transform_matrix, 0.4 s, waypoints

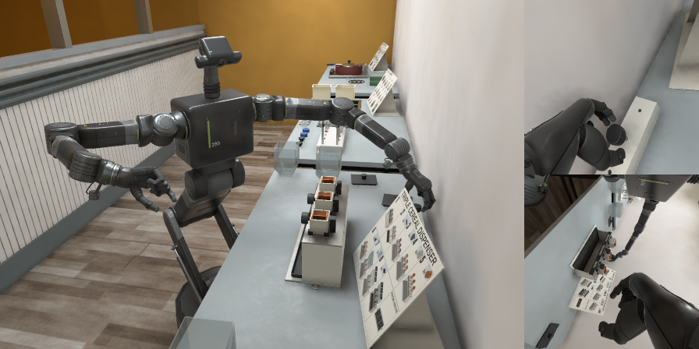R 438 -399 342, 82 28 -51, -32 95 1, 29, tips 15 17 124, 15 78 126, 6 44 74, -10 40 65, -22 39 59. L 623 487 108, 0 0 -100, -99 -17 0, 50, tips 15 -14 124, 24 -79 125, 6 -79 125, -10 -40 66, -22 -39 60. Base. Camera 1384 -723 831, -76 52 -40, 58 81 -4
right matrix: -0.484 -0.318 0.815 0.438 -0.149 0.948 0.281 -0.399 -0.862 0.015 -0.506 0.342; gripper: 0.029; thumb: 0.015 0.017 0.124; index: 0.015 0.078 0.126; middle: 0.006 0.044 0.074; ring: -0.010 0.040 0.065; little: -0.022 0.039 0.059
left matrix: 0.166 -0.986 -0.001 0.623 -0.986 -0.166 0.000 0.487 0.000 0.001 -1.000 0.108; gripper: 0.050; thumb: 0.015 -0.014 0.124; index: 0.024 -0.079 0.125; middle: 0.006 -0.079 0.125; ring: -0.010 -0.040 0.066; little: -0.022 -0.039 0.060
base: 0.000 0.000 0.000

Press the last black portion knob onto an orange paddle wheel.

right matrix: -0.483 -0.318 0.816 0.439 -0.152 0.948 0.280 -0.399 -0.862 0.011 -0.506 0.342; thumb: 0.015 0.016 0.124; middle: 0.006 0.043 0.074; ring: -0.010 0.040 0.066; little: -0.021 0.039 0.059
left matrix: 0.165 -0.986 -0.003 0.623 -0.986 -0.165 0.001 0.487 -0.002 0.003 -1.000 0.106; gripper: 0.044; thumb: 0.015 -0.019 0.124; index: 0.024 -0.075 0.125; middle: 0.007 -0.075 0.125; little: -0.021 -0.039 0.060
